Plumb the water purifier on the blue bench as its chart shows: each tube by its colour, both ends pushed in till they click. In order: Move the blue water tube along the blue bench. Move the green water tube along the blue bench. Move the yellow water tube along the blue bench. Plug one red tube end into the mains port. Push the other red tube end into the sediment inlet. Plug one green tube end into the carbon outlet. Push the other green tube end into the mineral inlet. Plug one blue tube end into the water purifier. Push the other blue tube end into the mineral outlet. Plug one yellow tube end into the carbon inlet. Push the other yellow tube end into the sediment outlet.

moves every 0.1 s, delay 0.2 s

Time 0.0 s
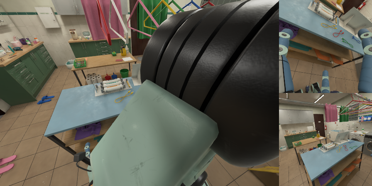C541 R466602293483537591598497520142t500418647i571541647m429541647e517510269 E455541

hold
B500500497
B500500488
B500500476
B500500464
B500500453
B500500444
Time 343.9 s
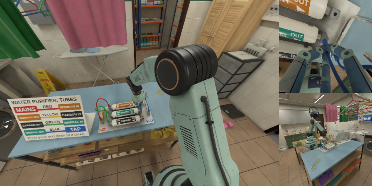C545 R503644360515599503599485502000t500494648i509502648m494505647e526529299 E488546

hold
hold
R501506499t500517490i477490486m520487486
R501501499t500515492i480491489m517488489
R500498500t500514493i482493490m515490491
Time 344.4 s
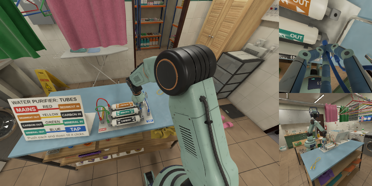C545 R503644360515599503599485502000t500494648i509502648m494506647e525529299 E488546

R500496500t500513493i483494491m513491491
R500497500t500512494i484494492m512491492
Rt500511494i485495492m512492493
Rm511492493
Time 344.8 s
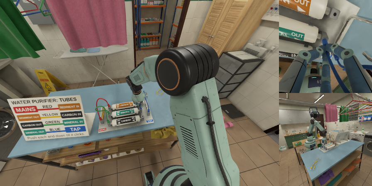C546 R503642360515599502599485502001t500494648i510502648m493505648e526528298 E488546

Ri486495493m511492494
Rt500510495m510492494
Rt500504496i491499495m505495495
R499500500t500494498i501504498m496501498
Rt500487498i507508498m489505499
Rt500486499i508509499m489505499
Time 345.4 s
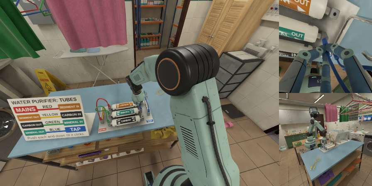C546 R503642360515599502599485502002t500493648i510502648m493505647e526528298 E488546

Rt500490500i508507499m491504500
Rt500496500i504503500m496502500
hold
hold
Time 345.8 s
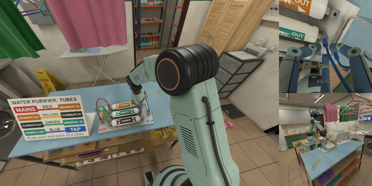C545 R503642360515599502599485502026t500479646i518511646m482510646e526528298 E488546

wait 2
R499500500
R496499499
R490497498
R484495498
R479494497501500497500
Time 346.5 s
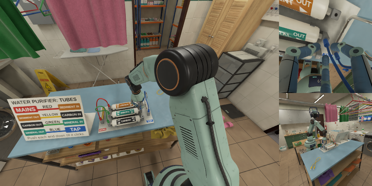C546 R500641359515599502599485502027t500479646i518511646m482511646e525528297 E488546

R476494496501500494500
R475495496501500490500
R476494497502500487500
R476494497502500486500
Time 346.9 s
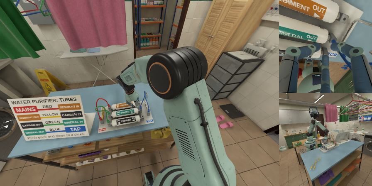C545 R491639358524597503597476502027t500479646i518511646m482511646e518531297 E488546

R478495496502500487500
R486498498502500492500
R495499499
hold
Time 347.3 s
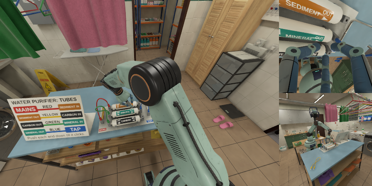C545 R483636357540591506591459501027t500479646i518511646m482511646e509537298 E488546

R501500500
hold
hold
R488490516501493497500
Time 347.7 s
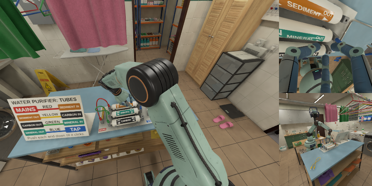C545 R483636357541591506591459501027t500479646i518511646m482511646e508537298 E488546

R477480534503486494500
R479481545504484494500
R488486550505484495500
R497490553505485495500
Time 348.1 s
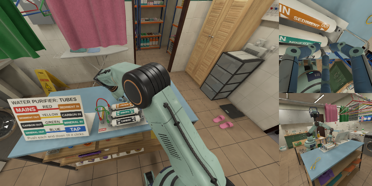C545 R476630369544588516587453514027t500479646i518511646m482511646e504544301 E488546

R503492555505485494500
R508494554505484493500
R515494552505484493500
R526494547504487495500
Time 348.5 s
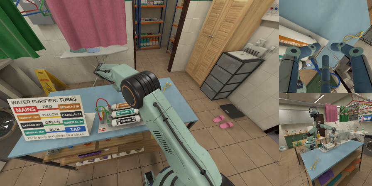C546 R477626393547583531578445529027t500479646i518511646m482511646e501554308 E488546

R536495541504491497500
R544495534503493498500
R549495527502494498500
R551496523502495498500
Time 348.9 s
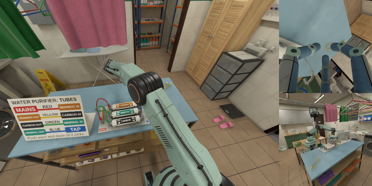C546 R491623411546578542570439538027t500479646i518511646m482511646e508555313 E488546

R551496521502495498500
R551497520501495498500
R551498520501495498500
R551501520502495498500
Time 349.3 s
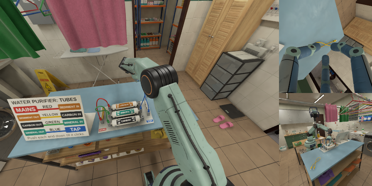C545 R514622420545576547565436541027t500479646i518511646m482511646e520549316 E488546

R552503519502494498500
R552505518502494498500
R552506517502494498500
R551507517502494498500
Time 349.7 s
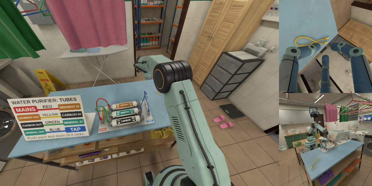C545 R536623429543573552559433545027t500479646i518511646m482511646e531547318 E488546

R552507517502494498500
R553508517502494497500
R549507515500491495500
R529504509493480485500
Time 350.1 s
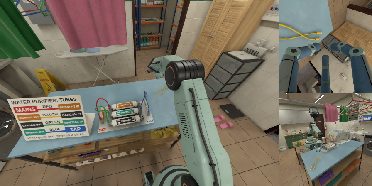C545 R559626437541570558552430548027t500479646i518511646m482511646e542548321 E488546

R510501503484469474500
R500500500480464469500
R499500500479462468500
R500500500479462467500
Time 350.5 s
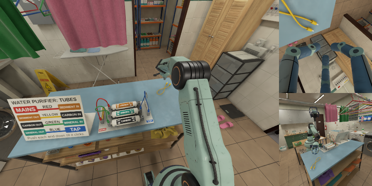C545 R567627439540569560503433574027t500479646i518511646m482511646e546549322 E488546

R500500500479462467500
R499500500479462468500
R499500500479462467500
R500500500479462467500
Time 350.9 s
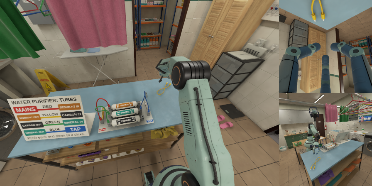C545 R567627439539569561435474572027t500479646i518511646m482511646e546549322 E488546

R500501500479462467500
R500500500479463468500
R500500500479462467500
R500500500479462467500
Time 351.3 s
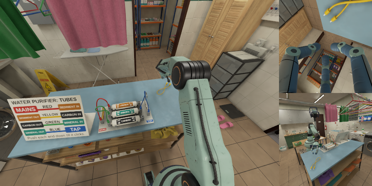C545 R567627439539569560408531524027t500479646i518511646m482511646e546549322 E488546

R500500500479463468500
R500500500479462468500
R500502501481465470500
R501515504489477480500
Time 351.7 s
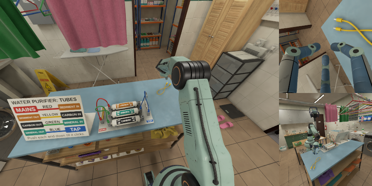C545 R567627439539570560439569460027t500479646i518511646m482511646e546549322 E488546

R501530507497490493500
R501537509500496498500
R502537509501497499500
R502537509501497499500
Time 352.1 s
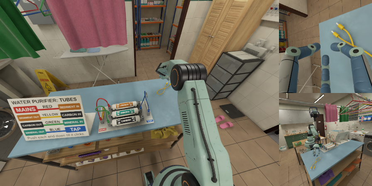C546 R567637442538568562463573442027t500479646i518511646m482511646e546555326 E488546

R501534509501497499500
R500522505
R500506501501499500500
hold
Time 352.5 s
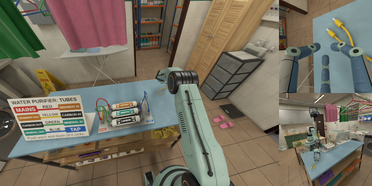C546 R568651445537567564467574441027t500479646i518511646m482511646e547565330 E488546

hold
R507509503
R513517505500499500500
R515520506501498499500
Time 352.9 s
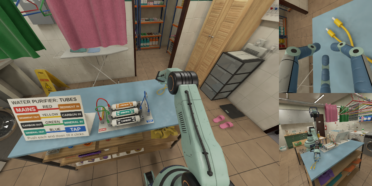C545 R569652446537567565467574442027t500479646i518511646m482511646e547566331 E488546

R514518505
R511517504501499500500
R507516502
R503513501
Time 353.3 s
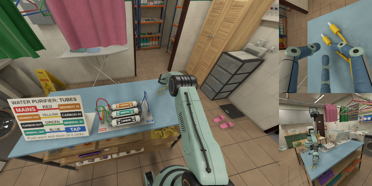C545 R575660448536566566469575442027t500479646i518511646m482511646e551573333 E488546

R501509501
hold
Ri500501501
hold
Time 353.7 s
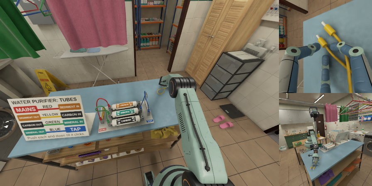C545 R576664448536566566469575442026t500479646i518509646m482510646e551575334 E488546

Ri500503501
Ri500503501
Rm500501501
Rt500504501i496500501m504498501
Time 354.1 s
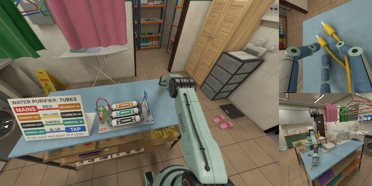C545 R576664448536566566469575442026t500479646i518509646m482510646e551575334 E488546

Rt500504500m504498500
Rt500505500i495499500m505498500
Rt500506500i494498500m505497500
Rt500505500i494499500m505498500
Rt500505500i494499500m505497500
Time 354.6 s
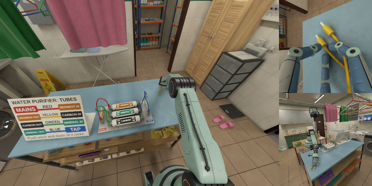C545 R576664448536566566469575442017t500483647i515506647m486508647e551576334 E488546

Rt500506500i494499500m505497500
Rt500505500i494499500m505497500
Rt500505500i494498499m506497499
Rt500505500i492498499m507496499
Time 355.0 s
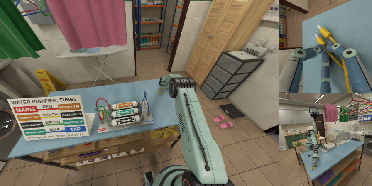C545 R576664448536566566469575442005t500490647i510504648m490506648e551576334 E488546

Rt500506500i492498499m508496499
R500501500t500506499i491497498m503499498
R500503500t500505497i490497495m509496495
Rt500512494i482492490m517491490
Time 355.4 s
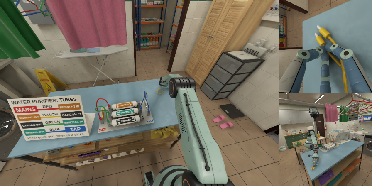C545 R576664448536566566469575442001t500494648i509502650m491504650e551576334 E488546

R500503500t500517490i476489484m525488485
Rt500519489i474488482m526487483
hold
hold
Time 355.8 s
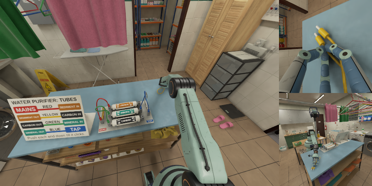C545 R576665448536566566469575442000t500494648i508501649m492503649e551576334 E488546

hold
hold
R501501500
R501495500
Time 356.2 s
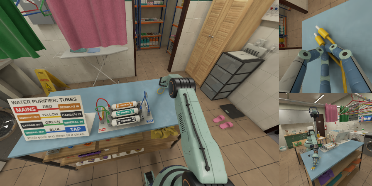C545 R576665448536566566469575442000t500494648i508501649m493502649e551576334 E488546

R500487500
R500476501
R500467500500501501500
R501461498502505504500
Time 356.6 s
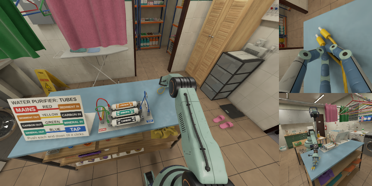C546 R576661448536566566469575442000t500495647i508502649m493503649e551572333 E488546

R501462496503508508500
R501476497502506506500
R501491499
hold
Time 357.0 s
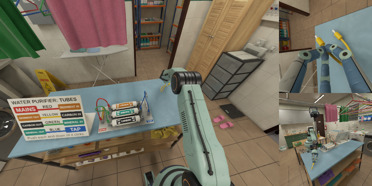C545 R576645447536566566459574447000t500495647i508502649m493503649e551563330 E488546

hold
hold
hold
hold
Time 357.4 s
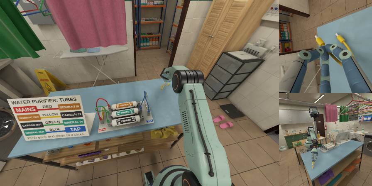C546 R576645447536567565458574447000t500495647i508502649m493503649e551563329 E488546

hold
R501483497502506506500
R502466493504512511500
R503463489505514513500
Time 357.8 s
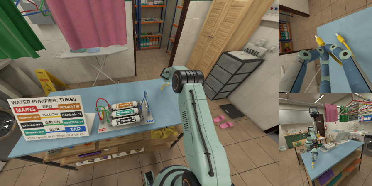C546 R576644447536567565457574448000t500495647i508502649m493503649e551561328 E488546

R503469488505514513500
R503475488505514512500
R503479487505514512500
R504481485504514512500
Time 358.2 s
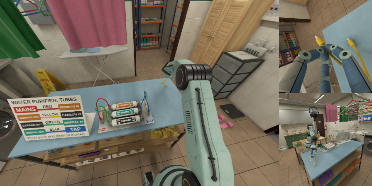C545 R577629442536568564434567465000t500495647i508502649m493503649e552550323 E488546

R504482485504514512500
R503482484505515512500
R504483484505515512500
R504484482505514512500
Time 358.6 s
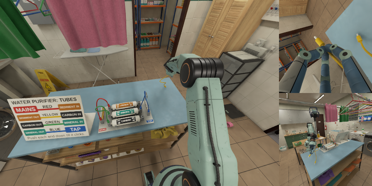C545 R579621436536570561418555486000t500496647i508502649m493503649e552542317 E488546

R504487482504514512500
R504488481504515512500
R504489480505515511500
R503490480505515511500
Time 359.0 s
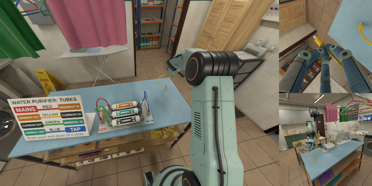C545 R580615428536572559408539509000t500496647i508502649m493503649e553535311 E488546

R503491479505515511500
R503493478505515511500
R502495478504514511500
R502496477504515511500
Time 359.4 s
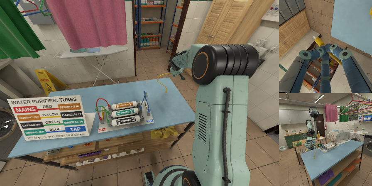C546 R582610418537573557408521533000t500496647i508502649m493503649e553528303 E488546

R503496477505515511500
R503496476505515511500
R502497476505515511500
R501498476505516510500
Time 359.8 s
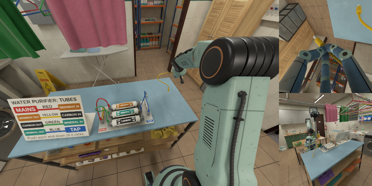C546 R583609408537575555416503553000t500496647i508502649m493503649e553523296 E488546

R501498476504516510500
R500498476504515510500
R500499476505515510500
R499500476505516510500
